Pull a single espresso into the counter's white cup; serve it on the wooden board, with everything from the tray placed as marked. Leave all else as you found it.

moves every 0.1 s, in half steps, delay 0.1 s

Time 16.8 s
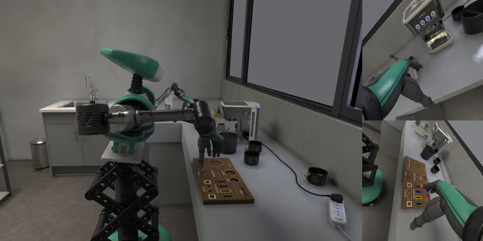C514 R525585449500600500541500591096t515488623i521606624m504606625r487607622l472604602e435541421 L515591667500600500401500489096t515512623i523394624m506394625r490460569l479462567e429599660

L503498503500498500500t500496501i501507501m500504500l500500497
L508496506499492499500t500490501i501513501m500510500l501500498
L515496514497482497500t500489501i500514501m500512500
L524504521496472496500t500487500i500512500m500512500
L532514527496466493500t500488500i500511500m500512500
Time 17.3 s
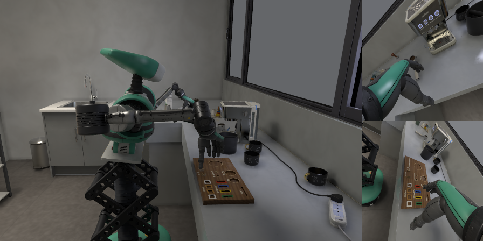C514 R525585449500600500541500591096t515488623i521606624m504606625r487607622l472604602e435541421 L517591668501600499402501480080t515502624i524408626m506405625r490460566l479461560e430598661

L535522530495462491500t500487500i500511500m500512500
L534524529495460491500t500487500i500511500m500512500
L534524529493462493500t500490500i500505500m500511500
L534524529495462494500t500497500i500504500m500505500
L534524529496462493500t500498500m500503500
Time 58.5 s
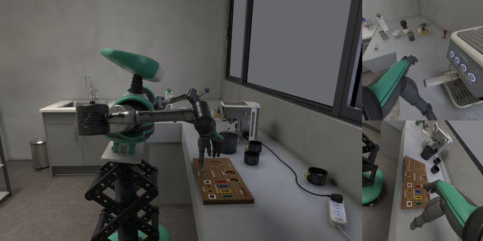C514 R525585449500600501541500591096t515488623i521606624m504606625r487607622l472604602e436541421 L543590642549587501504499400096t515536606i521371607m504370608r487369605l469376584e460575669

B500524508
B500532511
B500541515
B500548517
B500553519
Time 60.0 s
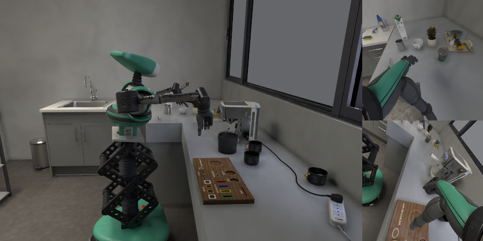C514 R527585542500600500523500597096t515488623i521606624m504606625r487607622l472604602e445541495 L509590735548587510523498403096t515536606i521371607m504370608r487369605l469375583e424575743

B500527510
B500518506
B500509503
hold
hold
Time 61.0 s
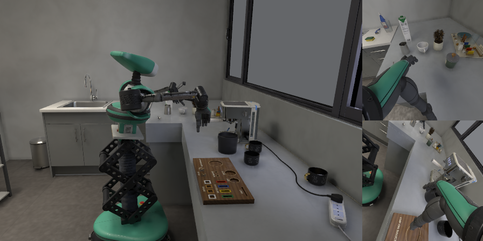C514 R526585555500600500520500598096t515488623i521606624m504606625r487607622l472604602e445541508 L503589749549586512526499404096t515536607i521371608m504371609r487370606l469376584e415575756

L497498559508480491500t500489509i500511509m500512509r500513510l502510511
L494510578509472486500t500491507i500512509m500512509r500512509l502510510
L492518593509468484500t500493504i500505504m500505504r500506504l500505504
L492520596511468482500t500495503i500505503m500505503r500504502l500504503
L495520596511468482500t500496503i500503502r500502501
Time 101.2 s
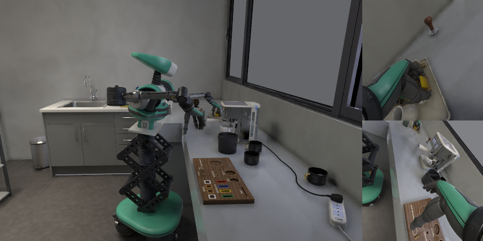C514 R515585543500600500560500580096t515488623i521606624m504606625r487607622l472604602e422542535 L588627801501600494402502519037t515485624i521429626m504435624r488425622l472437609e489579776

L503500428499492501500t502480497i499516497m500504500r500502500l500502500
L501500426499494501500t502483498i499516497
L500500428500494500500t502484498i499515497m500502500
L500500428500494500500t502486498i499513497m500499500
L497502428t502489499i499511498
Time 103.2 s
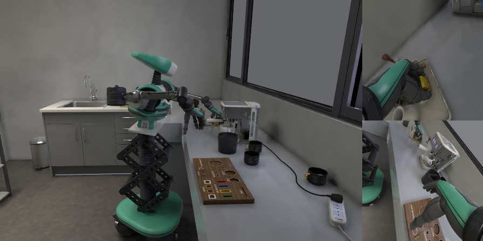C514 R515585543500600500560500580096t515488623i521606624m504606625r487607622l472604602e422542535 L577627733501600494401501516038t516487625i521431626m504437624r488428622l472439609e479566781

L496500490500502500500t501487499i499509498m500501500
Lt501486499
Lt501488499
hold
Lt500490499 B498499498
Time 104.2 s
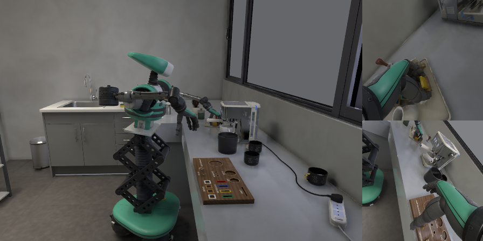C514 R500585536500600500564500577096t515488623i521606624m504606625r487607622l472604602e406542532 L570627721500600494402501522038t515487625i521431626m504437624r488428622l472439609e476567775

B455477467
B451475464
B448474462
B447473460
B447473460
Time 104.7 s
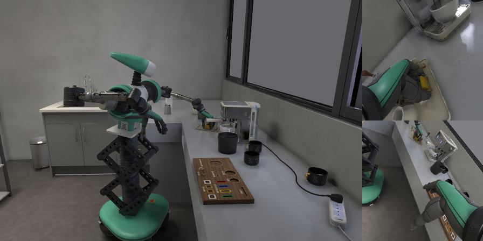C514 R461585522500600500572500569096t515488623i521606624m504606625r487607622l472604602e372542530 L553627697499600494406501533038t515487625i521431626m504437624r488428622l472439609e467567764

B449474461
L501500501 B452475464
B456477468
B462480472
B469484477
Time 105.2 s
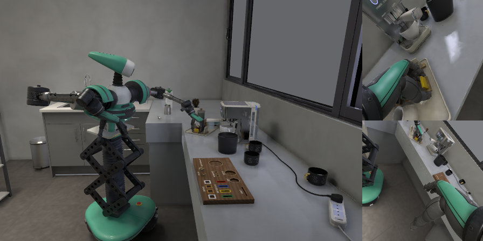C514 R413585511500600500581499559096t515488623i521606624m504606625r487607622l472604602e322542532 L528627673499600494411502546038t515487625i521431626m504437624r488428622l472439609e451567749

B478488483
B486492489
hold
hold
hold
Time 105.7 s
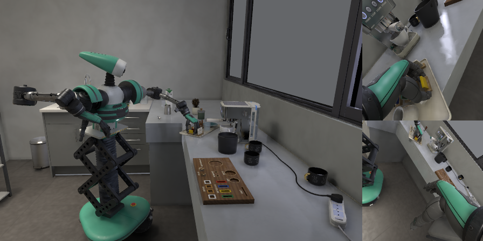C514 R401585510500600500583499556096t515488623i521606624m504606625r487607622l472604602e311542534 L522627667499600494413502549038t516487625i521431626m504437624r488428622l472439609e448567746

hold
hold
hold
hold
hold
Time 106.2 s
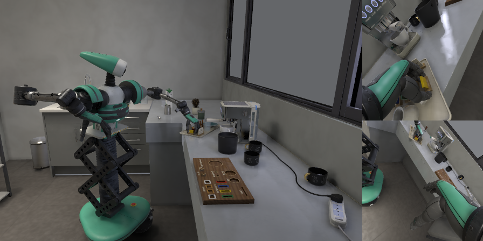C514 R402585510500600500583500556096t515488623i521606624m504606625r487607622l472604602e311542533 L522627667499600494413502549038t516487625i521431626m504437624r488428622l472439609e448567746

hold
B501497501
B504491504
B507485508
B510478511
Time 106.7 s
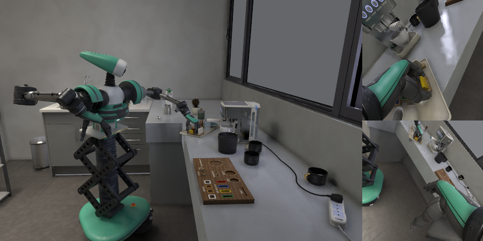C514 R403585507500600500582500557096t515488623i521606624m504606625r487607622l472604602e312541529 L522627666499600494412502548038t515487625i521431626m504437624r488428622l472439609e446566744

B513472513
B515466516
B518461519
B520455522
B523451524
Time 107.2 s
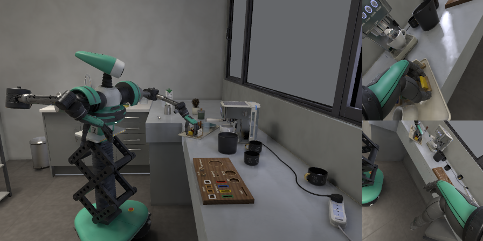C514 R410585491500600500579500561096t515488623i521606624m504606625r487607622l472604602e317542512 L520627656499600494410502544038t515487625i521431626m504437624r488428622l472439609e441566732

B525446526
B527443528
B528439530
B530437532
B531434533
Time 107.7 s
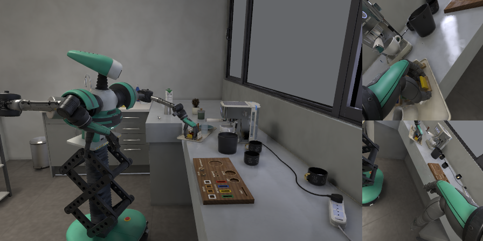C514 R426585460500600500572500569096t515488623i521606624m504606625r487607622l472604602e333542468 L518627636500600494406502533038t515487625i521431626m504437624r488428622l472439609e430566701

B532432533
B532431534
B533431534
B533431534
B532431533
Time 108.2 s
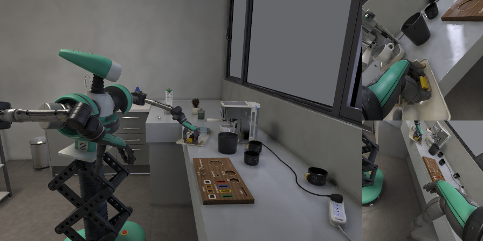C514 R446585432500600500564500577096t515488623i521606624m504606625r487607622l472604602e350542433 L518627616500600494403502523038t515487625i521431626m504437624r488428622l472439609e424567675

B531433533
B531435532
B530437531
B528440530
B526444528
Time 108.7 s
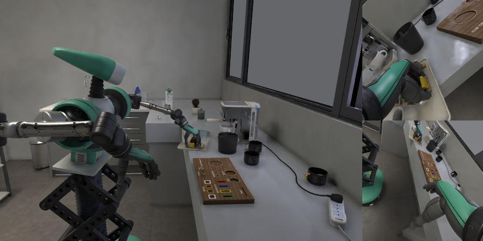C514 R470585404500600500555500584096t515488623i521606624m504606625r487607622l472604602e375542394 L520627596501600494401502511038t515487625i521431626m504437624r488428622l472439609e421567643

B524448525
B522453523
B519458521
B517463518
B514468515
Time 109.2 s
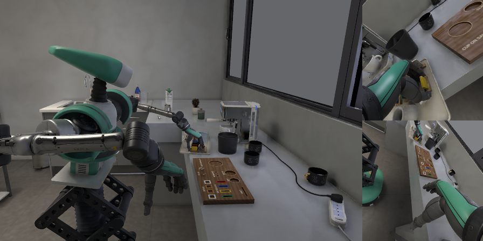C514 R490585385500600500547500588096t515488623i521606624m504606625r487607622l472604602e397542366 L523627581501600495400501503038t515487625i521431626m504437624r488428622l472439609e420567618

B511474512
B508481510
B506487507
hold
hold
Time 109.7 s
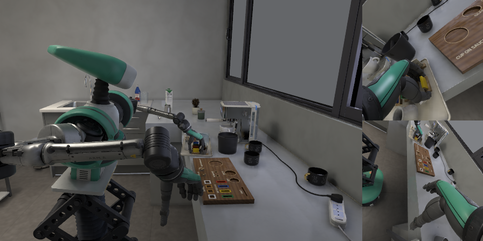C514 R499585378500600501544500590096t515488623i521606624m504606625r487607622l472604602e408542354 L525627575502600495400501499038t515487625i521431626m504437624r488428622l472439609e421567607

hold
hold
hold
hold
L503500492500496500500
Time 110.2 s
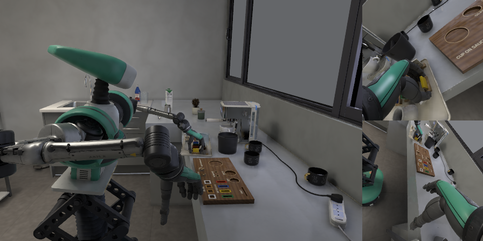C514 R499585378500600500544500590096t515488623i521606624m504606625r487607622l472604602e409542354 L525627575502600494400502499038t515487625i521431626m504437624r488428622l472439609e421566606

L507500483500494500500
L510500475500492500500
L513500470500488500500t502489499i500508498
L513500467500488500500
L513500470500488500500
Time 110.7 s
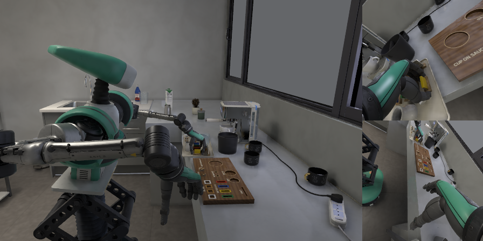C514 R499585378500600500544500590096t515488623i521606624m504606625r487607622l472604602e409542354 L528627569502600494400502491038t514487625i521431626m504437624r488428622l472439609e424578604

L511500474500488500500
L508500479500490500500t503488499
L505500488i500509498
hold
hold
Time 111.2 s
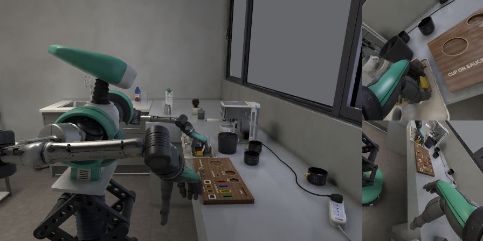C514 R499585378500600500544500590096t515488623i521606624m504606625r487607622l472604602e409542354 L529627565502600495401502485038t515487625i522431626m504437624r488428622l472439609e427584601

hold
hold
hold
L499500501
hold
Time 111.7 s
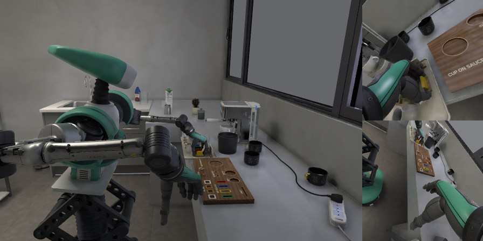C514 R499585378500600500544500590096t515488623i521606624m504606625r487607622l472604602e409542354 L529627565502600495401502485038t515487625i522431626m504437624r488428622l472439609e427584601

hold
hold
L497500500t501494499i499504499r500501500
L494500500t500499500i500501500r500500501
L494500500t500501500i500499500m500499500r500499500l500499500
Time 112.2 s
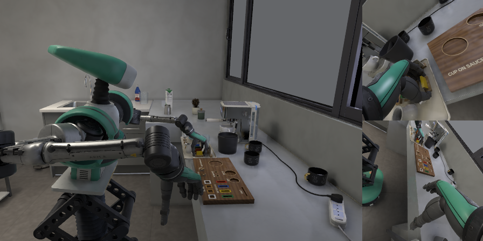C514 R499585378500600500544500590096t515488623i521606624m504606625r487607622l472604602e409542354 L529627565502600495401502485038t515487624i522431626m504437624r488427622l472439609e427583602

L494496500t500502500i500499500m500498500r500498500l500498500
L497484500t500502500i500498500m500497500r500498499l500497500
L497470500t500503500i500497500m500496500r500497500l500496500
L499452499t500506500i500489499m500486501r500493500l500487500
L497444500t500505500i500489499m500485501r500492500l499484501
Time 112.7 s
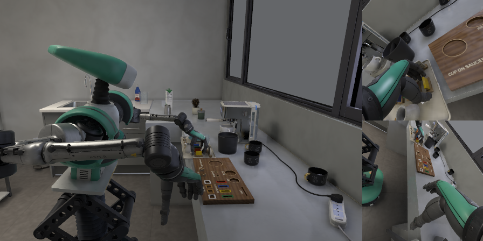C514 R499585378500600500544500590096t515488623i521606624m504606625r487607622l472604602e409542354 L528621565503600495401502484048t515492625i522425626m504431624r488423622l472433609e426581603

L499448501t500501500i499492499m500487501l500486500
L500460500t500497500l501492500
L500478500t500495500l501494499
hold
hold
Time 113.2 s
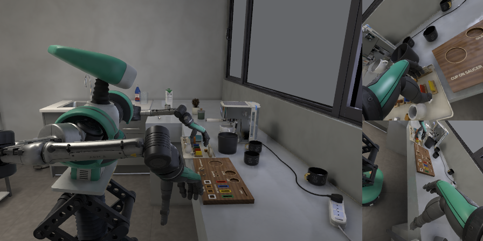C514 R499585378500600500544500590096t515488623i521606624m504606625r487607622l472604602e409542354 L528613565502600495401502485057t515490625i521417625m504418625r488417622l472416609e427578603

hold
L496482504t500505500i500494500m500493500r500494500l500494500
L492464512501498499500t500511500i500489500m500488500r500489500l500490498
L483462526503494497500t500516500i500485500m500484500r500485499l500487496
L475472538503492497500t500517499i500484500m500483500r500487499l500488494e458394522
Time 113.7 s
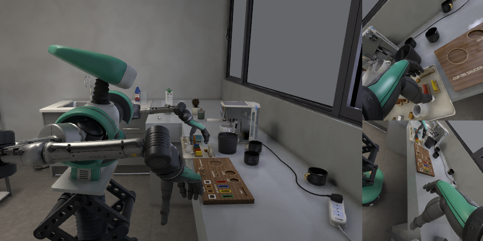C514 R499585378500600500544500590096t515488623i521606624m504606625r487607622l472604602e409542354 L526608567504600496402503483078t515500625i521407625m504407626r488406622l472406608e425573605

L471478542503492497500t500517496i500483496m500482497r500483497l500488494e450332516
L464482556504490496500t500517493i500483493m500482494r500484496l500487492e448304493
L453490574506486495500t500516491i500483490m500483490r500484493l500485489e442328471
L451498595507476493500t498514491i500488492m500490493r500485491l498484487
L460504600507470496500t497509494i500491494m500491494
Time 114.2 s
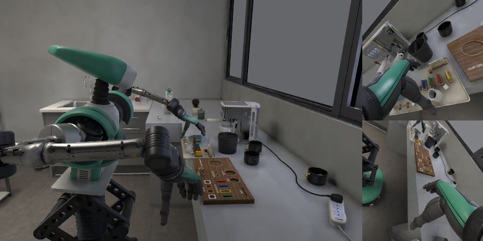C514 R499585378500600500544500590096t515488623i521606624m504606625r487607622l472604602e409542354 L517604584508600501405508471096t515526615i521381616m504381617r488382615l473387596e412533602

L478516592510466502500t501505497r500493495
L497524583508464506500i500497498
L514530576507464507500t502501499i500499499r500499499
L525530579507466507500
L533530585504474507500
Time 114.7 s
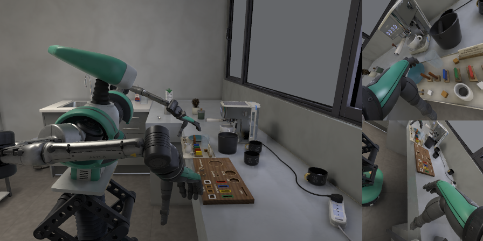C514 R499585378500600500544500590096t515488623i521606624m504606625r487607622l472604602e409542354 L516609604504600508416508446096t515531612i521376612m504376614r488375610l471380589e412535603

L540528593500484506500
L544528595494498503500
L546524593490508498500
L540524574490512498500
L528524553493510498500
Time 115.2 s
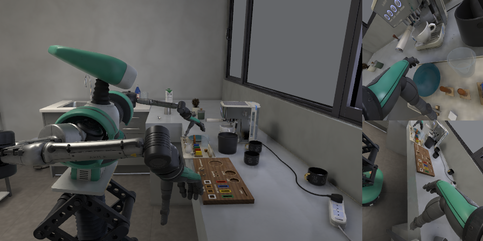C514 R499585378500600500544500590096t515488623i521606624m504606625r487607622l472604602e409542354 L526617629500600502419501442096t515531612i521376612m504376614r488375610l471380589e421563607

L517518528
L508506512500502497500
hold
hold
hold
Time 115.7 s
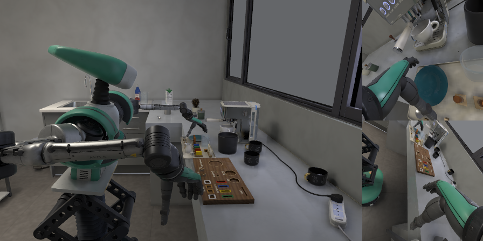C514 R499585378500600500544500590096t515488623i521606624m504606625r487607622l472604602e409542354 L529619632501600501417502444096t515531612i521376612m504376614r488375610l471380589e423568606

hold
L503510500
L504520499500502500500
L504526499
L501524501
L500524500
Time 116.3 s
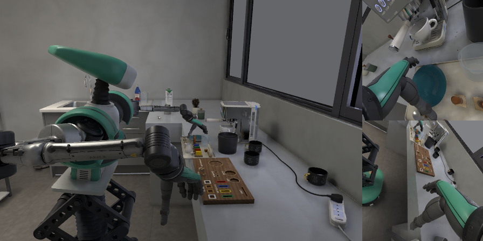C514 R499585378500600500544500590096t515488623i521606624m504606625r487607622l472604602e409542354 L529623632501600501417501445096t515531612i521376612m504376614r488375610l471380589e424570605

L499522499
L499514499
hold
hold
hold
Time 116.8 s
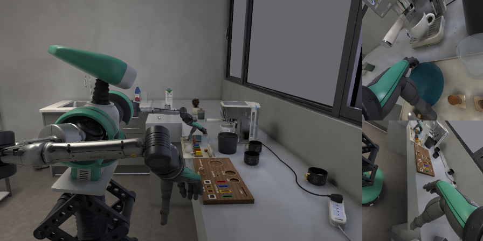C514 R499585378500600500544500590096t515488623i521606624m504606625r487607622l472604602e409542354 L529627632501600501417502445096t515531612i521376612m504376614r488375610l471380589e424572605

Lt500495504i500506505m500507505r500506504l501505505
Lt500490506i500512508m500512508r500512508l501511509
Lt500489507i500513509m500513509r500512508l501511510
Li500507504m500506503r500507505l501505504
Lt500501500i500503501m501500500r500505503l500505504
L500502500t500501499i500506502m500500499r500504503
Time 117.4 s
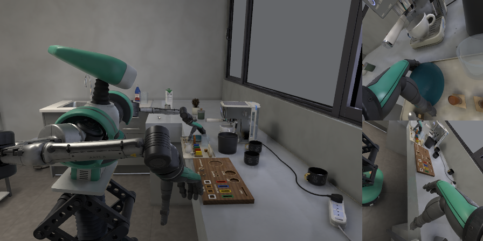C514 R499585378500600500544500590096t515488623i521606624m504606625r487607622l472604602e409542354 L529627632502600501417502445096t515524617i521384619m504387622r488388619l472391599e424572605

Lt500494501i500509503m500503500r500503502l500503502
Lt501489504i500509503m500504500
hold
Lt500488504i499513505m500506502r500504501l500501501
L500496500i499514506
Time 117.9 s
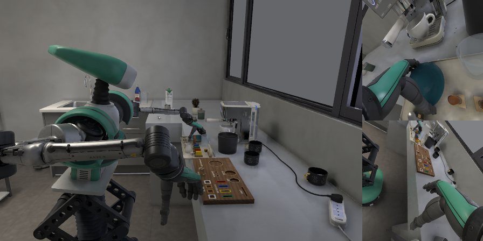C514 R499585378500600500544500590096t515488623i521606624m504606625r487607622l472604602e409542354 L529627632502600501417502445096t516520619i521384619m504389621r488391621l472396602e424572605

L500488500t498491503i499515506m500507503r500503501
L501480501i499516506
L501476501
L500480500
L500486497t497491502i500514505
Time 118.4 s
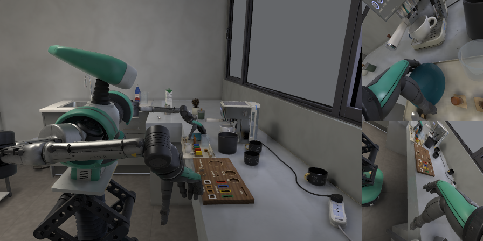C514 R499585378500600500544500590096t515488623i521606624m504606625r487607622l472604602e409542354 L529623632501600501417502445096t516520619i521385620m504389623r488392621l472396603e424571605

Lt497492502i500513505
L500498500t496493501
hold
L497490500m501506501
L495476497t498492502
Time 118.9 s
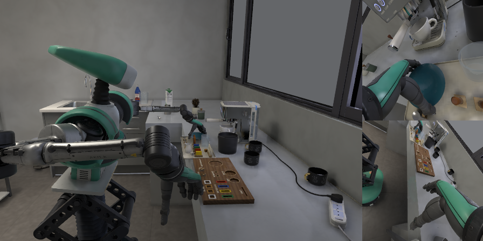C514 R499585378500600500544500590096t515488623i521606624m504606625r487607622l472604602e409542354 L529622632501600500417501445096t514521618i521386620m504389623r488392621l472396603e424570606

L485458495t499491503i499513505
L472446487m500506501
L466438477r501502501
L462438467t499492502
L466442456
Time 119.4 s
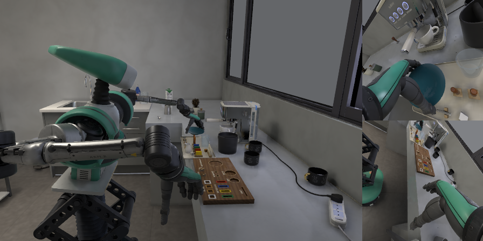C514 R499585378500600500544500590096t515488623i521606624m504606625r487607622l472604602e409542354 L523609628502600501417502445096t515521619i521385620m504389623r488392621l472396603e418547606

L474446440t499494501i499513504r500504501
L490460423
L508476413t498493502
L521488406497500500500t498491503
L530496404e528544513
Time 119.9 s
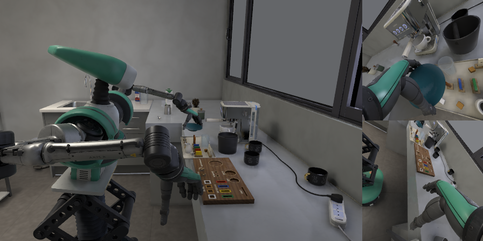C514 R499585378500600500544500590096t515488623i521606624m504606625r487607622l472604602e409542354 L521601610502600501417502445096t515521618i521387620m504390623r488394622l472396603e415537604

L529498407497500500500e536542511
L528498414e546492497
L528498414497500497500e553446482
L532498407
L532502404497500497500
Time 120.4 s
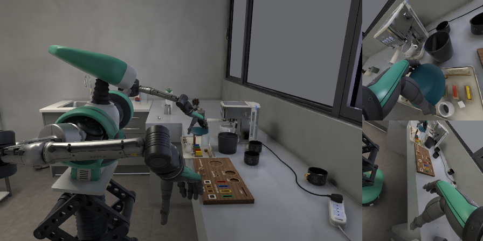C514 R499585379500600500544500590096t515488623i521606624m504606625r487607622l472604602e409542354 L529601585503600500417502444096t515521618i521386620m504390623r487394622l472396603e429534602

L534504403496500498500
L534506406
L534506406497500497500
L534508406496500496500
L534506406
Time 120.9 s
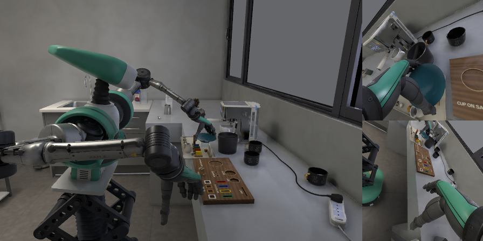C514 R499585378500600500544500590096t515488623i521606624m504606625r487607622l472604602e409542354 L537603562504600498417503444096t515521618i521386620m504390623r487394622l472396603e445524593

L533508408497502497500e566496457
L532510410497502497500e565528471
L530518417497500497500e561540478
L525534432496500498500
L518546449
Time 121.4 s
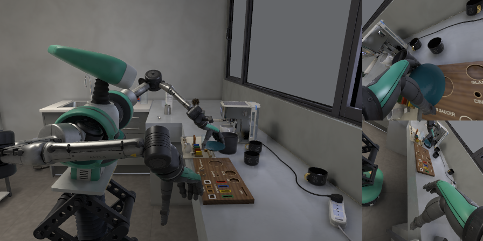C514 R499585378500600500544500590096t515488623i521606624m504606625r487607622l472604602e409542354 L546608537506600495417503445096t515521618i521386620m504390623r487394622l472396603e465527581

L510552469499500499500
L505552485t498492502m499506501r501503501
L502546496
L499534501
L499516501
